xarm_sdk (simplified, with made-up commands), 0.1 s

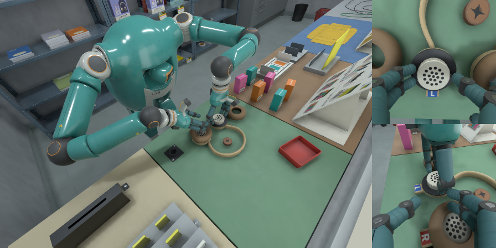R 435 -24 72, 18 81 -56, 98 -20 3, 40, tips 0 -29 146, 12 28 146, -12 28 146. L 460 54 45, 1 -1 -100, 0 -100 1, 56, tips 0 37 145, 12 -36 146, -12 -36 146. Base. Camera 775 -363 578, -54 41 -74, 68 73 -10
right.set_servo_cartesian([435.3, -23.7, 72.0, 176.7, -55.8, 81.4])
right.set_gripper_position(269)
right.move_thumb(0.0, -28.9, 145.6)
right.move_index(11.5, 27.9, 146.4)
right.move_middle(-11.5, 28.3, 146.3)
left.set_servo_cartesian([459.6, 54.0, 44.9, 179.2, -0.3, 0.3])
left.set_gripper_position(377)
left.move_thumb(0.0, 36.9, 144.8)
left.move_index(11.5, -35.9, 146.3)
left.move_middle(-11.5, -36.4, 146.1)
base.move(0.0, 0.0, 0.0)

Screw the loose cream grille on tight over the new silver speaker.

right.set_servo_cartesian([436.0, -24.1, 55.5, 180.7, -54.5, 78.0])
right.set_gripper_position(317)
right.move_thumb(0.0, -28.8, 145.4)
right.move_index(11.5, 27.5, 146.7)
right.move_middle(-11.5, 41.5, 149.6)
left.set_servo_cartesian([460.9, 54.5, 43.9, 179.6, 0.0, 28.3])
left.set_gripper_position(379)
left.move_thumb(0.0, 36.8, 144.9)
left.move_index(11.5, -35.4, 146.3)
left.move_middle(-11.5, -36.5, 146.2)
